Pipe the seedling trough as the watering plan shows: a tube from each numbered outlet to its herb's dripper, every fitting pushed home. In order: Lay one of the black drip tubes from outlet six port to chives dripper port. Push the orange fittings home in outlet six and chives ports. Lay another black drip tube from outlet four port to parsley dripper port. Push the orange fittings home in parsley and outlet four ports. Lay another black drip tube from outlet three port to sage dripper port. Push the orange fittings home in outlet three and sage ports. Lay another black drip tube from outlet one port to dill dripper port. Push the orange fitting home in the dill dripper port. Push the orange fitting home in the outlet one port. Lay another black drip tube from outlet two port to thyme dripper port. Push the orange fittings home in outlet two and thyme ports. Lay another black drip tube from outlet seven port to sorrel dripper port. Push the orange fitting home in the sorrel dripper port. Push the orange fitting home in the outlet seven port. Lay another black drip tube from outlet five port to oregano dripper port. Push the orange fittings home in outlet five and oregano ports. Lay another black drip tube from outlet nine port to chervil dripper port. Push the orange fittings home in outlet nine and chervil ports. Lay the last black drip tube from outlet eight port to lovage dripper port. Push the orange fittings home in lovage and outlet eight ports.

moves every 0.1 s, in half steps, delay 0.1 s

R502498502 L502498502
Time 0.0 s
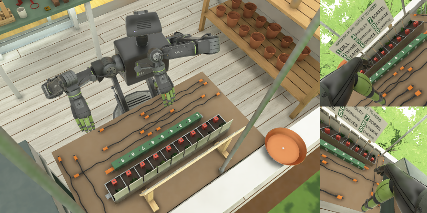C557 R422790417500600501545501411096t515488623i521606624m504606625r487607622l472604602e368797464 L509791453501600500455500589096t515512623i521394624m504394625r487393622l472396602e571749502

R502494502 L502496502
R502486502e500492500 L502488502e498488498
R502476502e502482498 L502476502e498476498
R502464502e502472498 L502464502e498464498
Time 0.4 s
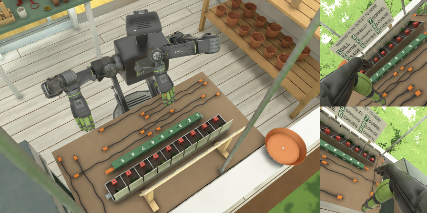C557 R422788417500600501545501410096t515488623i521606624m504606625r487607622l472604602e368795465 L509789453501600500455500589096t515512623i521394624m504394625r487393622l472396602e571748502

R502456502e500460500 L502456502e498458498
R500446500e498448502 L500448502e496454501
R502450502e498452502 L500450502e496456501
R502452502e498456502 L502452502e496458499
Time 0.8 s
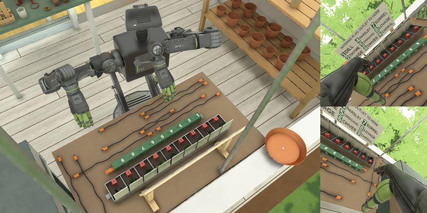C557 R422777417500600501545501411096t515488623i521606624m504606625r487607622l472604602e368783465 L509778453501600500455500589096t515512623i521394624m504394625r487393622l472396602e570736502

R502456502e500460500 L502456502e498460498
R500458502e502466498 L502462502e498460498
R500458502e502466498 L502462502e498460498
R502458502e500462500 L502458502e498460498
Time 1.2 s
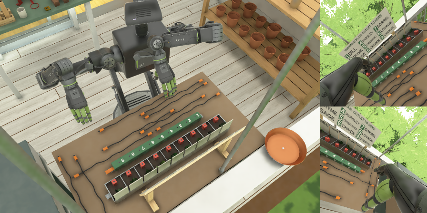C557 R422768417500600501545501411096t515488623i521606624m504606625r487607622l472604602e368774465 L509769453501600500455500589096t515512623i521394624m504394625r487393622l472396602e570728502

R502460502e500462500 L500458502e498460498
R502458502e500464498 L500460502e498460498
R502458502e500464498 L500460502e498460498
R500456502e500462500 L502458502e498460498
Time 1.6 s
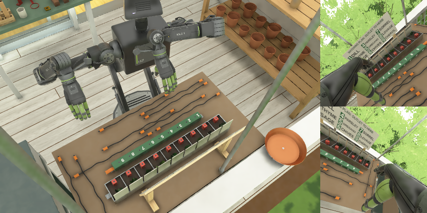C557 R422759417500600501545501411096t515488623i521606624m504606625r487607622l472604602e368765465 L509760453501600500455500589096t515512623i521394624m504394625r487393622l472396602e570719502

R500460502e500464498 L502460502e498460498
R502458502e500464498 L503458504e498458498
R503456504e502462498 L501458504e498458498
R503456504e500462498 L500458502e498458498
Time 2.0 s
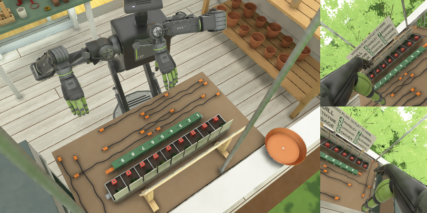C557 R422750417500600501545501410096t515488623i521606624m504606625r487607622l472604602e368756465 L509751453501600500455500589096t515512623i521394624m504394625r487393622l472396602e570710502

R501460504e502466498 L500460502e498460498
R500466502e501474496 L503466504e499464496
R500476502e503484493 L501476504e499470496
R503488504
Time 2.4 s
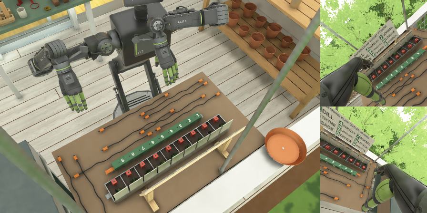C557 R422743417500600501545501410096t515488623i521606624m504606625r487607622l472604602e368750465 L509744452501600500455500589096t515512623i521394624m504394625r487393622l472396602e571702502

hold
R501496504
L501494504
hold
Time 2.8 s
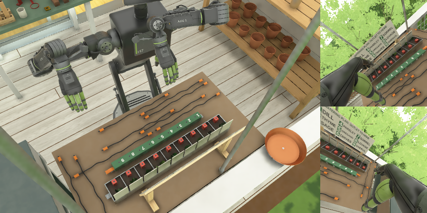C557 R422743417500600501545501411096t515488623i521606624m504606625r487607622l472604602e368750464 L509744452501600500455500589096t515512623i521394624m504394625r487393622l472396602e570702502

hold
B494497503
B483491508
B470484514
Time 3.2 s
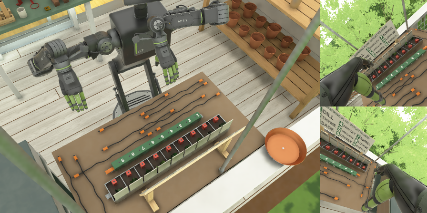C557 R422743417499600501546502411096t515488623i521606624m504606625r487607622l472604602e366750465 L509745454500600501454500589096t515512623i521394624m504394625r487393622l472396602e568701505

B459479519
B451475522
B450474523
B453476522
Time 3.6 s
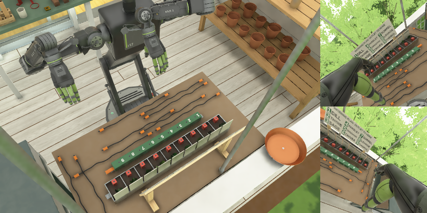C557 R409743428500600500551500414096t515488623i521606624m504606625r487607622l472604602e353750471 L493744471501600500449501586096t515512623i521394624m504394625r487393622l472396602e551701524

B461480519
B472485514
B486492507
hold
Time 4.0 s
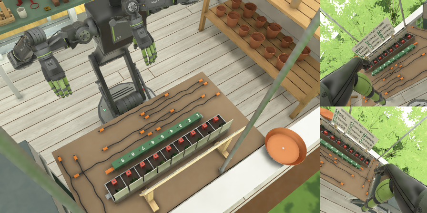C557 R402743434500600500555500416096t515488623i521606624m504606625r487607622l472604602e344749474 L484744479501600500445501583096t515512623i521394624m504394625r487393622l472396602e541702534

hold
hold
hold
hold
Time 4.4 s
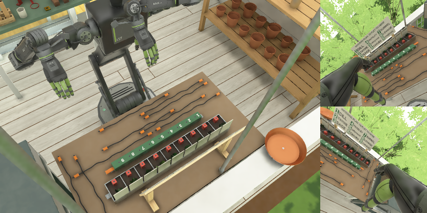C557 R404743432499600501555501416096t515488623i521606624m504606625r487607622l472604602e344749474 L486744478501600500445500583096t515512623i521394624m504394625r487393622l472396602e541702535

hold
hold
hold
hold
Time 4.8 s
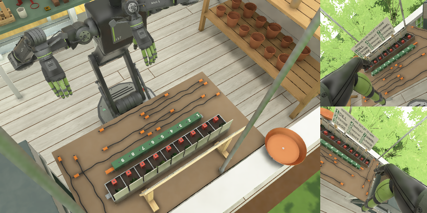C557 R403743433500600501555501416096t515488623i521606624m504606625r487607622l472604602e344750474 L485744478501600500445500583096t515512623i521394624m504394625r487393622l472396602e540701535

L501498504m500502500
Li498500500m500519499r500511501l500502501
Li496500500m500544485r500542494l502524507
Li495500500m502555462r502564467l506554496
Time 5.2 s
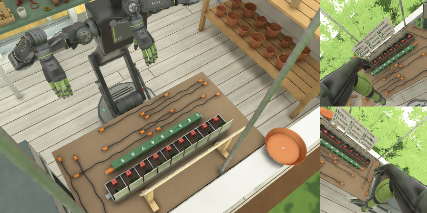C557 R403743433499600501555501416096t515488623i521606624m504606625r487607622l472604602e344749474 L485744478501600500445500583092t515512623i519394624m504416623r487409622l472402605e540701535

Lm502542456r503551448l507561468
Li498500500m502518468r502524456l504538454
Lr501504479l502512463
Lm500501494l500500483
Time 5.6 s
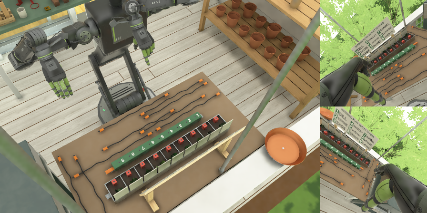C557 R403743433500600501555501416096t515488623i521606624m504606625r487607622l472604602e344749474 L485744478501600500445500583071t515512623i516395624m506456579r490460572l478462570e540701535

Lm500500496r500499495l501500494
Rm500498500
Ri498500500m500481499r500489501l500498501 Lr500500498
Ri496500500m500456485r500458494l502476507 Lr500500499
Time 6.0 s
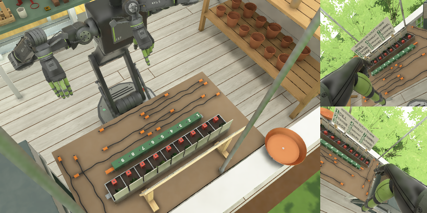C557 R403743433500600501555501416096t515488623i521606624m504601625r487604622l472604603e344749474 L485744478501600500445500583072t515512623i516394624m506456575r490460567l479461559e540701535

Ri495500500m502445462r502436467l506446496
Rm502458456r503449447l507439468
Ri498500500m502482468r502476456l504462454
Rl502488463
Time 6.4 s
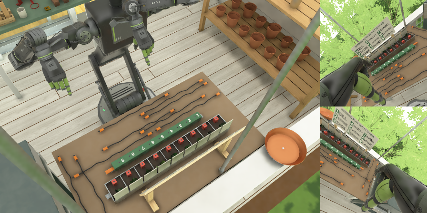C557 R403743433500600501555501416072t515488623i516604624m506545585r490540581l478542587e344749474 L485744478501600500445500583072t515512623i516394624m506456575r490460566l479461559e540701535

Rm500499494l500500483
Rm500500496r500501495l501500494
Rr500501496
hold
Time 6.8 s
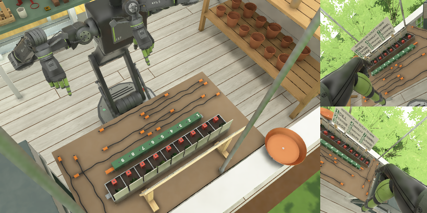C557 R403743433500600501555501416072t515488623i516605624m506544575r490540568l479539560e344749474 L485744478501600500445500583072t515512623i516394624m506456575r490460566l479461559e540701535

Re505510493 Le498500498
hold
Re508514488 Le498500498
hold
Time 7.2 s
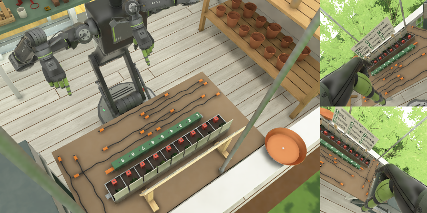C557 R403743433500600501555501416072t515488623i516605624m506544575r490540567l479539559e345751472 L485744478501600500445500583072t515512623i516394624m506456575r490460566l479461559e540701535

R501496504e514520479
Re522526474
Rt500501500i500499500e524526473 Lt500499500i500501500
R514516497497500505500t500512501i500489501e516520485 L521516506503500495500t500488501i500511501
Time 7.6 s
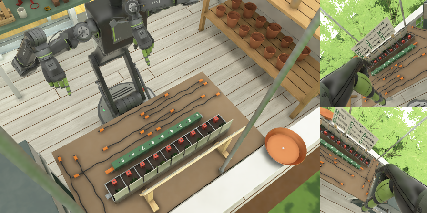C557 R403743433500600501555501416072t515488623i516605624m506544575r490540567l479539559e348754469 L485744478501600500445500583072t515512623i516395624m506456575r490460566l479461559e540701535

R530544488492500512500t500512501i500488501e500514502 L555544510508500488500i500512501
R542560484489498516500t500515501i500485501e490508512 L576562515509500484500t500485501i500515501
R544562484487498517500t500513500i500486500e486502515 L581566518511500484500t500487500i500514500
R544562484487498517500t500513500i500486500e488496510 L578566516511500484500t500487500i500514500
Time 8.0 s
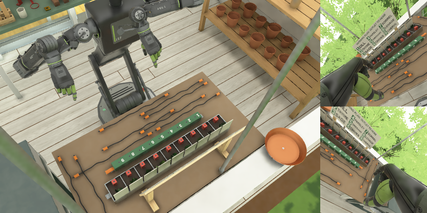C557 R410755429489599493556501417046t515505624i516587625m506544575r490540567l479539559e347756469 L500756481511599507445500583046t515495624i516413625m506456575r490460566l479461559e548707537

R541564482487498517500t500513500i500488500e498494500 L578566514511500482500t500487500i500512500
R541564480486498515500t500512500i500488500e521524480 L576564515511500482500t500488500i500512500
R543566480486498515500t500510500i500488500e537552467 L578566514511498482500t500490500i500512500
R545566482487498517500t500509500i500496500 L578568514511498482500t500491500i500504500
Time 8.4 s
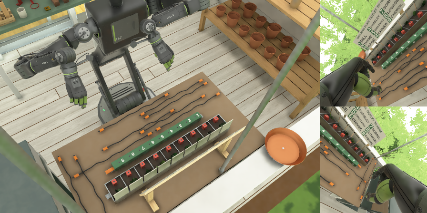C557 R418770424477596484557500418024t515519624i516572625m506544575r490540567l479539559e351761466 L517771483524596516444500583023t515481624i516428625m506456574r490460566l479461559e556714540

R544564484487498517500t500503500i499496500 L578566516511500482500t500493500i500504500
R544564486487498517500t500503500 L579566518511500484500t500497500i499502500
R545562488485498517500t500500499i500499500 L578564516511500484500t500501500i500501500
R554560494486498515500t501511498i502489498m500500498r500500498l500501499 L576562515511500484500t501491498i501510498m500500498r500500498l500499499e518526511
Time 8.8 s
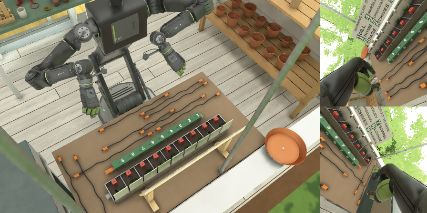C557 R427783420467591476558499419018t515524624i515569625m506544574r490540567l479539559e359769461 L533784486534591523444500583016t515475624i515431625m506456574r490460566l479461559e561719542

R569558502488498514500t500501500i500499500m500499500r500500499l500501500 L574556515509500484500t500499500i500502500m501500500r500500499l500499500
R581552512488500514500t501509499i501491498m500500499r500500498l500500499 L572550513507500484500t500491498i500509498m500500499r500500498l500500499
R591546520490500512500t499497501i498504501m500500501r500500501l500500501 L570546514508500486500t499503501i499496501m500500501r500500501l500500501
R594544525490498512500i499503501 L568544514506500489500
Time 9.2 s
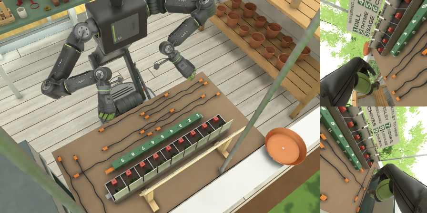C557 R445797421457584467559499419007t516531624i516562624m506543573r490540565l479539559e381784454 L552797488546584530444501583007t515469623i516438624m506456573r490460565l479461559e566727546

R594542527490498512500i499505501r500500501e599526484 L566544514506500489500e512520512
R594542525490498510500e597516488 L566544514508500488500
R594544525492498510500 L566544514508500488500
R592544526492498512500 L565542512506500487500e514534512
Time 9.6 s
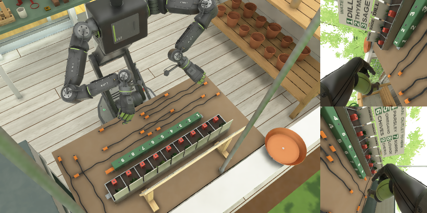C557 R466806426450578461560498420014t515527624i515567625m506544574r490540566l478539560e403789452 L567807491552577535444500583014t515473625i515433625m506456574r490460566l479461560e569732549

R592544526490498512500 L565542512506500487500e519552517
R594544524490498510500 L566544514508500488500e520564521
R594544524492498510500 L568544514508500488500e516554521
R592544526492498510500 L566542514506500487500e511550518
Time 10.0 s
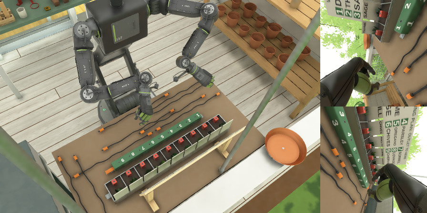C557 R487816430444570456561499421014t515526624i515567625m506544574r490540566l478539560e425793456 L583817493559570540444501583014t515473625i515433625m506456574r490460566l479461560e573743553

R592544524492498510500 L563542513506500487500e509550515
R585546521492498510500 L559546512506500489500
R573552519493498507500 L551552511506500489500e498548502
R547560514495498505500 L532556506505500493500
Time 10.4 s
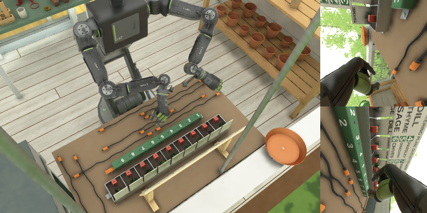C557 R504825434439563451562499421014t515526624i515567625m506544574r490540566l478539560e440793463 L595826495564564543443501582014t515473625i515433625m506456574r490460566l479461560e574751555

R517564505 L513558504
R498548500 L498542500
L494518501
R496502501
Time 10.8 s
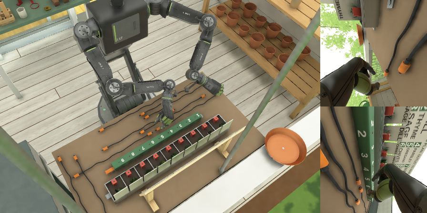C557 R508837436438561450562498422014t515526624i515567625m506544574r490540566l478539560e447797470 L598837496565562544443501582014t515473625i515433625m506456574r490460566l479461560e573759553

hold
hold
hold
L498496498500500498500
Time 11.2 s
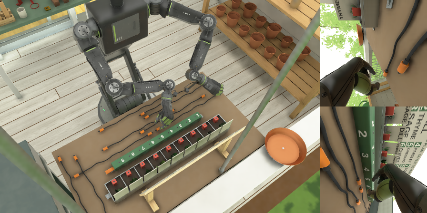C557 R508837436439561450562498422014t515526624i515567625m506544574r490540566l478539560e447797470 L598837496565562544443501582014t515473625i515433625m506456574r490460566l479461560e573760554

R494496499 L496494499
hold
hold
hold
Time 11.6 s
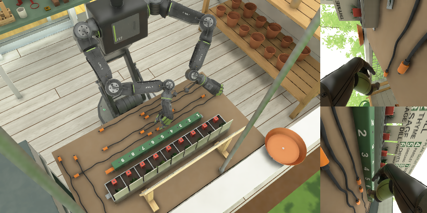C557 R508836436439561450562498422014t515526624i515567625m506544574r490540566l478539560e446797469 L598837496565562544443502582014t515473625i515433625m506456574r490460566l479461560e573760553

R499516506 L495514495
R502534510 L494530489
R502536510 L494530489
R501530508e512498508 L495524493
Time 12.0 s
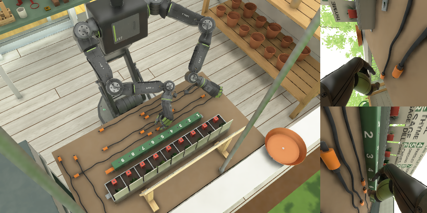C557 R509842437439561450562498422014t515526624i515567625m506544574r490540566l478539560e447799472 L598842494565562544443502582014t515473625i515433625m506456574r490460566l479461560e571763551

R499520504e510490500 L495518497
R498512500e508492501 L498512500
R498512502e507498503 L498510502
R496512501 L498510502
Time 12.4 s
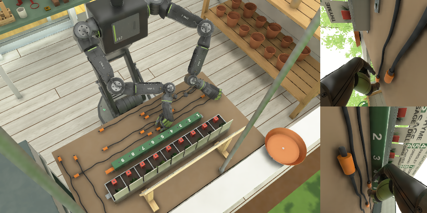C557 R509847437439561450562498422014t515526624i515567625m506544574r490540566l478539560e449798472 L597846493565562544443502582014t515473625i515433625m506456574r490460566l479461560e570766549

R496506501
L496498499
R498498500
Lt501500500
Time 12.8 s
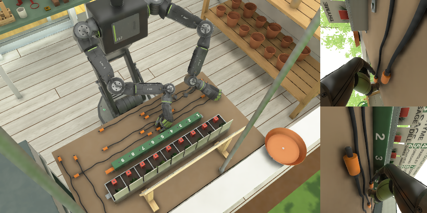C557 R509848438439561450562498422014t515526624i515567625m506544574r490540566l478539560e449798472 L597847493565562544443502582014t514474625i515433625m506456574r490460566l479461560e570766549

hold
R498500500
R498502500
Lt502500500
hold
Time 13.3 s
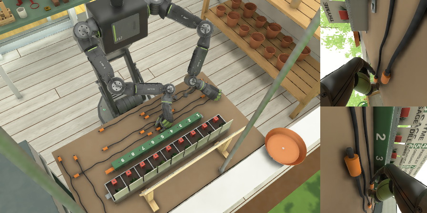C557 R509848437439561450562498422014t514526624i515567625m506544574r490540566l478539560e449798473 L597846493565562544443502582014t515474624i515433625m506456574r490460566l479461560e570766549

Rt501500500
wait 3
Lt502501500
hold
Rt502499500
hold
L498498500
Rt501504500i500496500 Lt501495500i500505500
L498496500
Ri500495500 Li500505500
Rt500504500i500495500 Lt500495500i500506500
Rt500504500i500495500 Lt500496500i500505500
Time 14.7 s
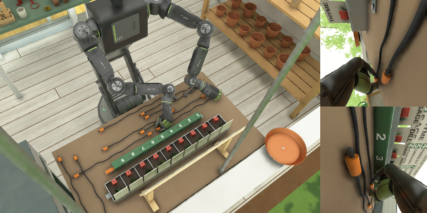C557 R509848437439561450562498422009t514529624i515563625m506544574r490540566l478539560e449798473 L597846493565562544443502582008t515470624i515437626m506456574r490460566l479461560e570766549

Rt501504500i501495500 Lt500496500i501506500
Rt501504500i501495500 Lt500499500i500502500
R496498501t501500500i501494500 Lt501494498i501507497m500500499r500500499l500500499
Rt501506498i501493497m500500499r500500499 Lt501487496i502513495m500500497r500500497l500500497
